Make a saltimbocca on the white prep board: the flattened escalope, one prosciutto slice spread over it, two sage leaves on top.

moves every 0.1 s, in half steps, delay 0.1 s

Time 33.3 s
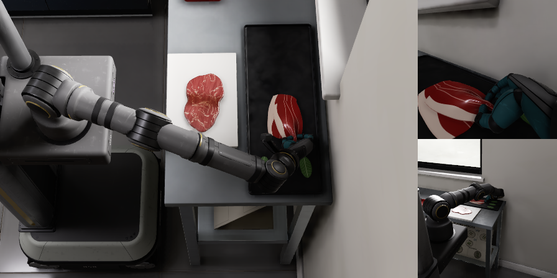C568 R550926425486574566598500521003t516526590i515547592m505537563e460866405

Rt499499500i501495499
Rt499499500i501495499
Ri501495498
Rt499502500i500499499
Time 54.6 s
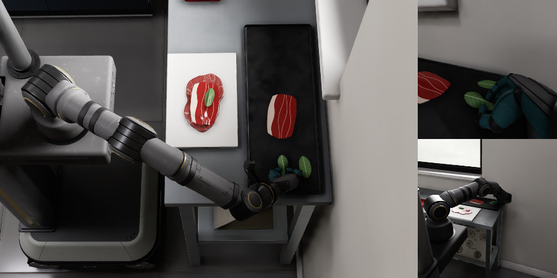C568 R542926402501574567600500499003t516526590i516548591m506537562e452855394

Rt499503500i500496500
Rt499504500i500496500
Rt499504500i501496499
Rt499505500i501496499
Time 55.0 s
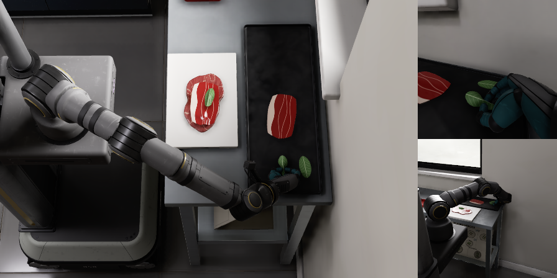C568 R542926402501574567600500499000t516529591i516543592m506537562e452855394

Rt499505500
Rt499503498i500497498
Rt500507496i501493495m500500498
Rt500510494i502490493m500500497
hold
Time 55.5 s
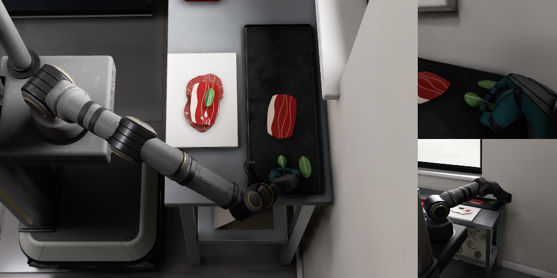C568 R542926402501574567600500499000t516530591i516542592m506537561e452855394

R500500500m500500497
R500488500
R497474501t500510495m500500497
R491456505t500509496i502492495
R483444508t500506498i501494497m500500497
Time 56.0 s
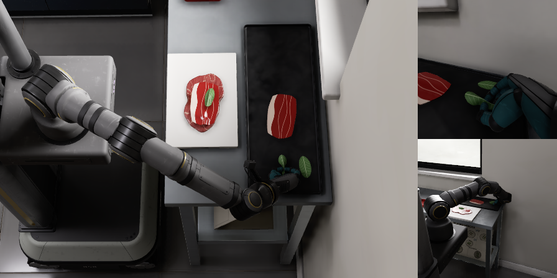C568 R542925402501574567600500499000t516530590i516542592m506537558e452854394

R480446511t500505498i501495497
R478456510m500500498
R486472507m500501498
R492486503
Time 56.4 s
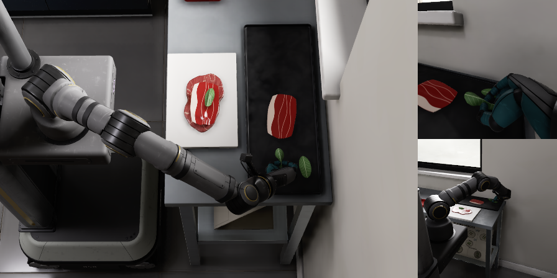C568 R539917404501574567600500499000t515530591i516542592m506537555e449845395

hold
hold
hold
R485498511
R466496523
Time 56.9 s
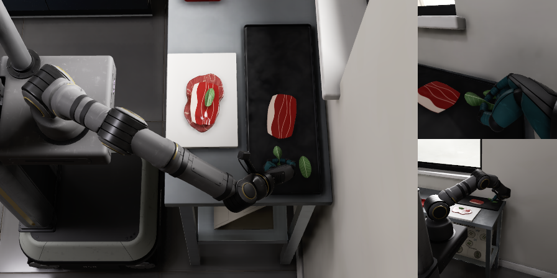C568 R538915404501574567600500499000t515530591i516542592m506538553e448843395

R436492542
R411488560
R393488574502498501500
R383486581t500506497i501494496
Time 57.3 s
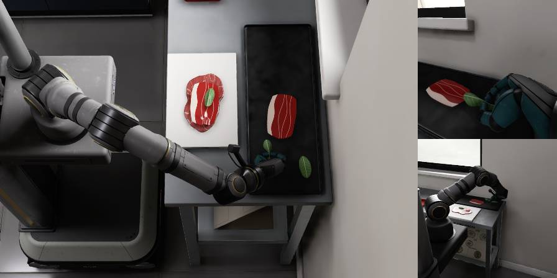C568 R531914410501574567600499499000t515530591i516542592m506538553e443836394

R380486584t500507496i502493495
R377486585502500501500t500508496i502492495
R377488585504500502500t500509495e432436528
R378490583t500510495i502491494
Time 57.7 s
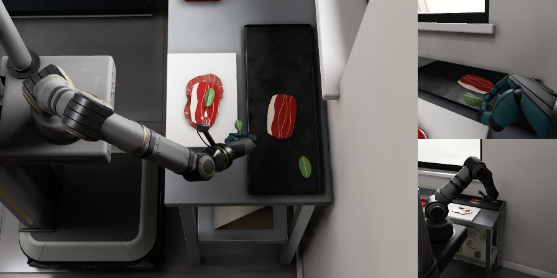C568 R510912424502573568600499498000t515530591i516542592m506538553e428821396

R387496578i502490494
R399504568
R425520553
R450536535502498501500m500500499
